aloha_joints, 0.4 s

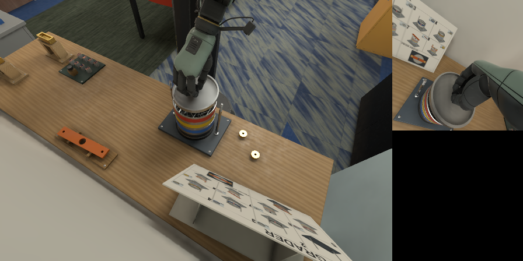R joints 13 1 130 -22 -104 29, 478 -153 226, -5 4 -100, 59 -80 -6, 12, tips 20 42 148, 28 72 149, 5 74 149, -16 69 146. Torso joints 756. Base. Camera 868 -249 656, -48 12 -87, 23 97 0
[0.230, 0.026, 2.270, -0.386, -1.819, 0.512, 0.10, 0.020, 0.042, 0.148, 0.028, 0.072, 0.149, 0.005, 0.074, 0.149, -0.016, 0.069, 0.146, 0.756, 0.000, 0.000, 0.000]

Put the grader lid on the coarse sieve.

[0.240, 0.015, 2.267, -0.372, -1.799, 0.520, 0.00, 0.021, 0.055, 0.143, 0.027, 0.064, 0.146, 0.006, 0.067, 0.147, -0.016, 0.069, 0.145, 0.756, 0.000, 0.000, 0.000]
